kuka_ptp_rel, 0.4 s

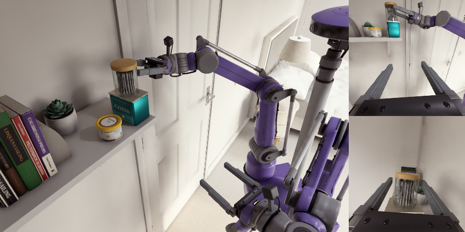R joints 4 4 57 114 48 70, 580 -49 1570, 74 63 23, 65 -76 0, 80. L joints 40 -9 89 90 105 91, 378 195 1343, 43 -90 -4, -90 -43 10, 80. Torso joints 320. Camera 563 591 1829, -14 -81 -56, -98 18 -1

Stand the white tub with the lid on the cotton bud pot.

R: PTP_REL {A1 9.08, A2 -10.23, A3 4.03, A4 -2.70, A5 8.40, A6 4.36}
L: PTP_REL {A1 -10.56, A2 0.03, A3 -3.09, A4 5.55, A5 -20.01, A6 -2.16}
